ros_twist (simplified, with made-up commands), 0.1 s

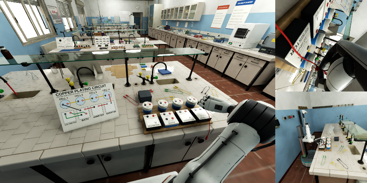R 552 -518 1037, 88 -32 -36, 34 94 1, 0, tips 25 53 155, 26 78 157, 9 64 90, -14 61 80, -32 59 73. Base. Camera 27 138 1599, 80 -15 -58, -18 -98 0

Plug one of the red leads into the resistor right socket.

twist: {linear: {x: -0.016, y: 0.011, z: -0.017}, angular: {x: 0.00, y: 0.00, z: 0.00}}
gripper: {position: 0.000}
thumb: {thumb_x: 0.000, thumb_y: 0.000, thumb_z: 0.000}
index: {index_x: 0.000, index_y: 0.000, index_z: 0.000}
middle: {middle_x: 0.000, middle_y: 0.000, middle_z: 0.000}
ring: {ring_x: 0.000, ring_y: 0.000, ring_z: 0.000}
little: {little_x: 0.000, little_y: 0.000, little_z: 0.000}
cmd_vel: {linear: {x: 0.000, y: 0.000}, angular: {z: 0.00}}
